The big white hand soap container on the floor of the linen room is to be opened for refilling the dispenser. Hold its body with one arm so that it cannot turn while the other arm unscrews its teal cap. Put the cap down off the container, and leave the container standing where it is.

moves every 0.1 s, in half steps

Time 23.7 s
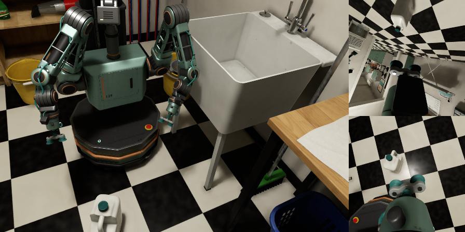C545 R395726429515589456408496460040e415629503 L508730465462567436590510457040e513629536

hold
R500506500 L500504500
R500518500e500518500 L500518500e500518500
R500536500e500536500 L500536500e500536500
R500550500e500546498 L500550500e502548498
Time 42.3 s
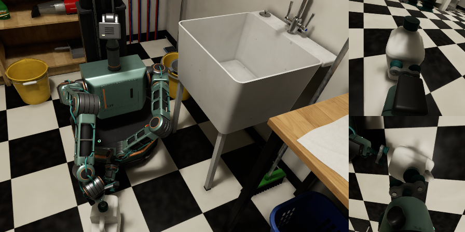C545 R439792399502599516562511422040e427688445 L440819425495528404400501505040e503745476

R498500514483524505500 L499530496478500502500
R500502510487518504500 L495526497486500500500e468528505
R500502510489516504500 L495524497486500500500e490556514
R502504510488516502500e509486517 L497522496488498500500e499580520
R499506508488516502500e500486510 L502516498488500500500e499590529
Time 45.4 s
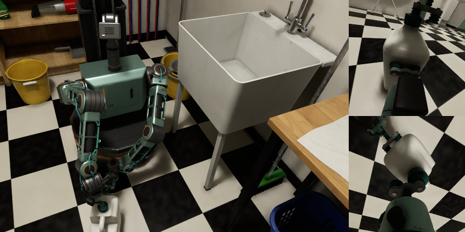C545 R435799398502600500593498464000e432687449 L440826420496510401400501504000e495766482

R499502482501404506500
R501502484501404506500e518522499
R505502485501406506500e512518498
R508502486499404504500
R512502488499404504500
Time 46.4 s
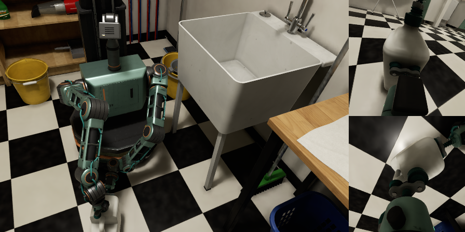C545 R440799390500600503524497597000e435695446 L440826419496510401400501504000e495766482

R519504505496402501500e514502512
R520502509496404499500e512496512
R518502511496406499500e512494512
R517502513496404499500e506488511
R513502518495404497500e504484511
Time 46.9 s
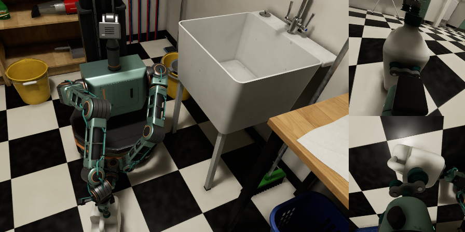C545 R445799391498600502443497582000e436695447 L440826419496510401400501504000e495766482

R511500518497404496500e498480511
R508498521499406496500e497482509
R506496521499406496500e493478507
R502496522499408496500e495480509
R499494520499412494500
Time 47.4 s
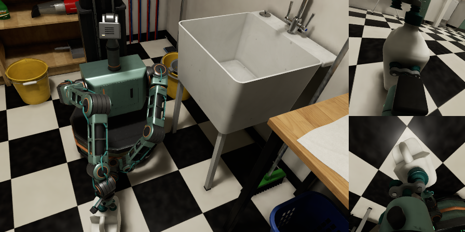C545 R447799396497600501401497511000e437691450 L440826419496510401400501504000e496766482

R497496519501422494500
R495496515501434496500
R496498511501452496500
R497498507503470495500
R498498502503484493500
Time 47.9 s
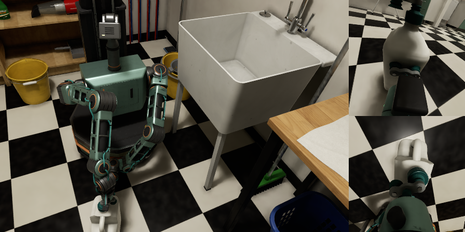C545 R447798399497600500408497461000e442691454 L440826419496510401400501504000e496766482

hold
R500500500
hold
L500498500502500500530
R500496500
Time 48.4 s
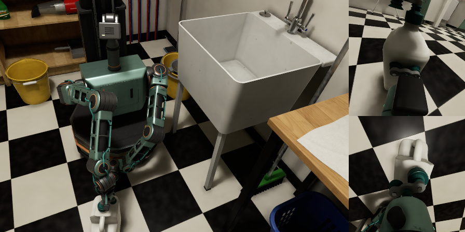C545 R447798399498600499409498458000e442691454 L440826419496510401400501504000e496766482

R500490500503500495500
R500482500 L501498504
R500474500 L502498510
R500468500503500493500 L500498514
R500464500505500491500 L501498518500502500500
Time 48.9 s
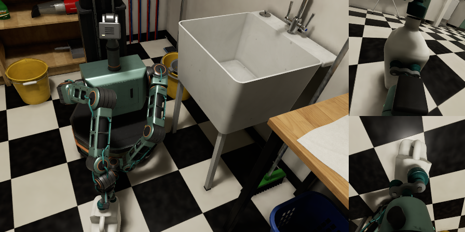C545 R447793399497600500409497458000e441688456 L440826421496511401400501504040e496765482

R500468502 L513496516501510494500
R496472503 L529492513502518487500e531470489
R486468513503506493500 L552486517506524477500e559458488
R476462526503516493500e479452520 L568480527510528466500e583438486
R467462546503530493500e466436526 L581468533513530457500e589406487
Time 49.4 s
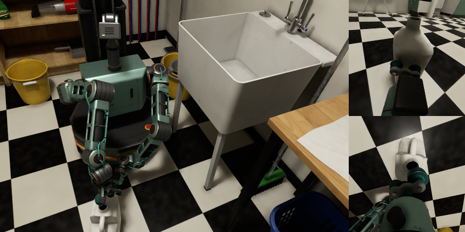C545 R444784402499600500407499463000e439680460 L450823426482517403403516521040e506755479

R462472563503544495500e450428529 L587462536516532453500e590380491
R465482581505552495500e438426527 L587452534520534450500
R474490594503558495500e433430526 L584444530521534448500
R485496598503558495500e439440525 L575436524523536447500
R493500603498558500500e450452525 L570428520527536447500
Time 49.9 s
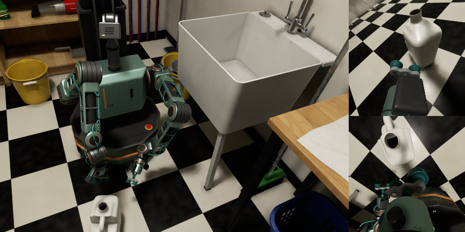C545 R437780423500600501400499508000e426664468 L471810434467543416429548552040e526718480

R502502603498560500500e465462530 L567418515529538446500
R508502604499560496500e468468524 L560412508531540446500
R514506603499560494500e478476524 L553410501533542446500
R517510601499560494500e485482519 L544408496534544448500
R524512601497562494500e490490512 L535410494533542454500
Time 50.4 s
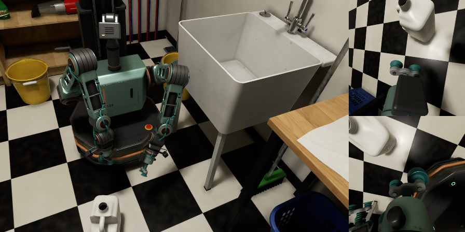C545 R439781450497600502419497559000e421657476 L485788436469577445481552583040e516676496

R527512599497560494500e490496502 L525422492530536460500
R531516598497560496500e502502498 L517440491523528470500
R533520598497554496500e518510499 L509460492515520481500
R539524597497536496500e533520492 L505482495508510490500
R540526592e542530487
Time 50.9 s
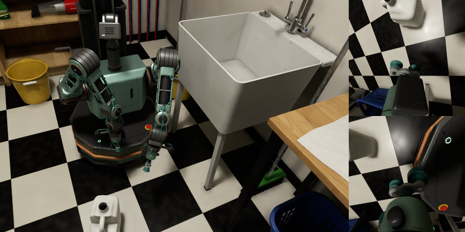C545 R447786476498600503454497589000e424659474 L489774434478591465511538592040e506665503

R541534582e556538492
R539538570e560546494
R529540552e557550488
R520540535e548550484
R511534518e536542486
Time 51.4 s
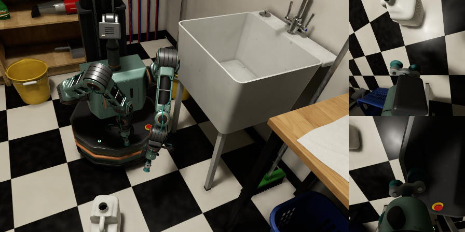C545 R456796492498600503455496589000e437671469 L490774434478591466511537592040e506665503

R505524507e523530490
R500518500e516522489
R500516500e514522489
R500516500e512522490
R500514500e511520492
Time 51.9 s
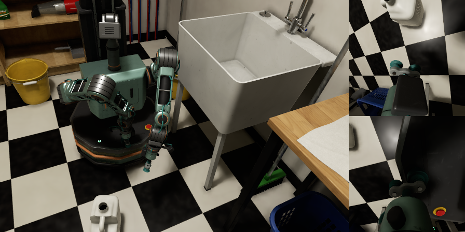C545 R457801494498600504455496589000e440679463 L490775434478591466511537592040e506665503

R500508498e510512500
R500504500491500495500
hold
R500500500491500495500
R500498498
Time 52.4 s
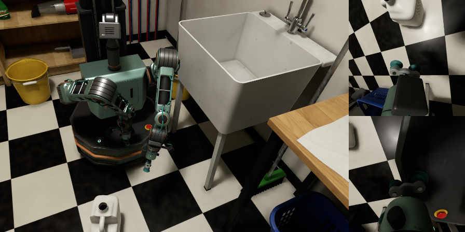C545 R457802494499600502455498589000e441681462 L490775434478591466511537592040e506665503

hold
hold
hold
R502498500498500500530e497504494
R502496500e494506487
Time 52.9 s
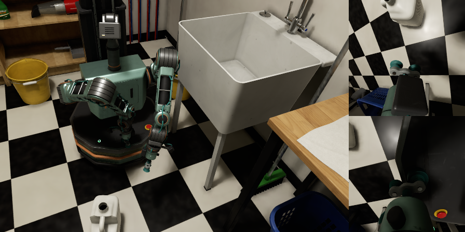C545 R457802493498600503455497589000e441681461 L490774434478591466511537592040e506665503

R500496500e496506489
R500494500495500497500e499502496
R500486500e492490499
R500476498e484480501
R500470490
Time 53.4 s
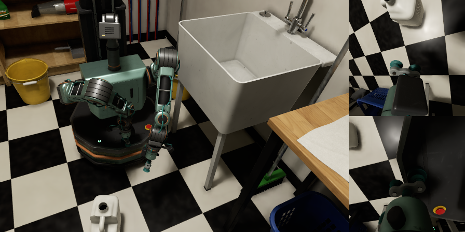C545 R457798493500600501455499589040e438680459 L490774434478591466511537592040e506665503

R498468476
R489462449
R481458434498500500500
R484470452 Le531504503
Le570512504
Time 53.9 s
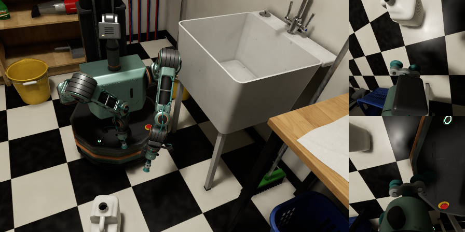C545 R454790482500600500455500589040e423672455 L489774434478591466511537592040e508665503

R500500498 L500500500e592522502
Le593532500
Le589540499
Le583548498
Le576554495
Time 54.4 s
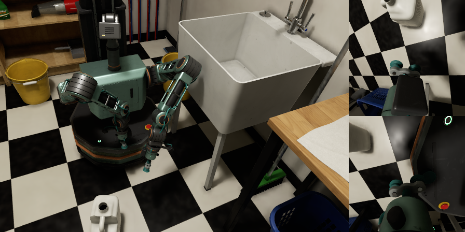C545 R454790482500600500455500589040e423672455 L489774434478591465511538592040e531674503

Le570560494
R497496492 L500500502e560560494
R500500500 L502500500
hold
hold
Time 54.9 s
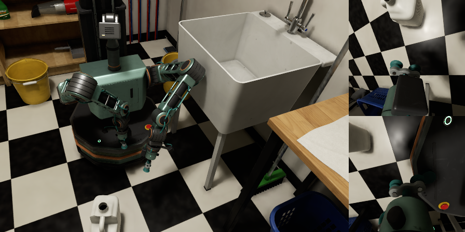C545 R454790482500600500455500589040e423672455 L489774434478591466511537592040e536678502

hold
hold
R493494481
R482486456498500500500
R468474422496500499500
R457464394491500497500
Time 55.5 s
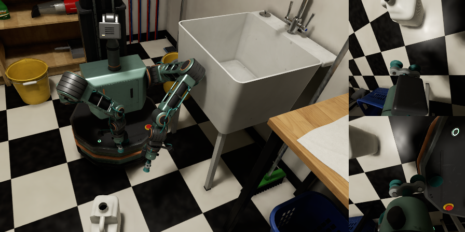C545 R449786470500600498455502589040e415670452 L489774434478591465511538592040e536678502

R446458377487500496500
R439454372481500495500
R435454369477500494500e382482498
R430454368475500494500
R429454370470500493500
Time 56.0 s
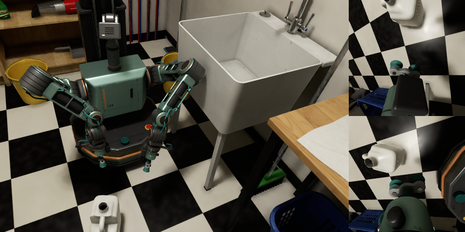C545 R432774437506598481456520587040e384665451 L489774434478591465511537592040e536678502

R428454375468500491500
R429456384466500492500
R436462397468500491500e409514514
R451470425475502494500e432514508
R467482451483502497500
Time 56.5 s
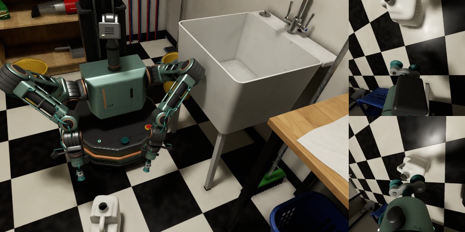C545 R416765412513590458458544580040e359667454 L489774434478591465511537592040e536678502

R484490476490500500500
hold
R500498500
hold
hold
L493502505502498500500
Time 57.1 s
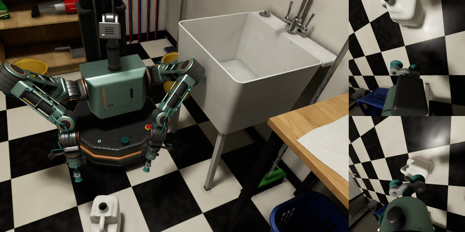C545 R415764410513588455458546578040e357667455 L489774434478591466511537592040e536678502

L475510521506494501500
L454520538513488504500
L433530560519480505500
L421538581525474504500
L414544600528470499500
